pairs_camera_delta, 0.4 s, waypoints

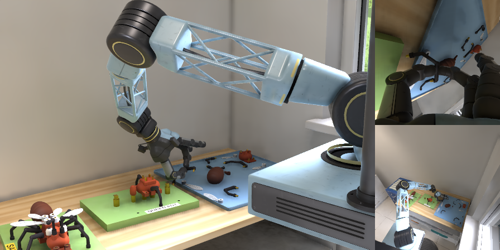R -5 148 1631, 58 63 52, 31 -76 57, 3, tips 0 -15 158, 30 95 176, 0 11 160, -30 103 173. Camera 1361, -2 -97 -23

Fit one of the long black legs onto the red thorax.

position x=-14 y=-3 z=-34 rotation rx=-5.8 ry=+6.0 rz=+24.6 grip=-3 thumb thumb_x=+0 thumb_y=+4 thumb_z=-3 index index_x=+0 index_y=+0 index_z=+0 middle middle_x=+0 middle_y=-6 middle_z=-3 ring ring_x=+0 ring_y=+6 ring_z=-4
